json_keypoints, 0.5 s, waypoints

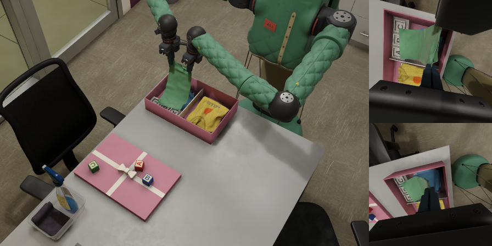R 501 -381 950, 6 12 -99, -100 1 -6, 2. L 501 -276 956, 5 -12 -99, -100 0 -5, 2. Base. Camera 1670 474 2324, -51 -34 -79, -56 83 1
{"right": {"points": [494.5, -395.1, 1068.9, 512.4, -381.0, 950.6, 490.2, -380.8, 949.3]}, "left": {"points": [495.3, -260.9, 1074.8, 490.2, -275.5, 955.3, 512.1, -275.5, 956.4]}, "base": [0.0, 0.0, 0.000]}

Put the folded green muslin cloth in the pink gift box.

{"right": {"points": [482.8, -398.2, 1067.7, 500.7, -384.3, 949.3, 478.3, -384.1, 948.0]}, "left": {"points": [482.9, -263.2, 1070.5, 479.9, -277.7, 951.0, 499.9, -277.8, 952.2]}, "base": [-0.1, -0.2, -0.001]}
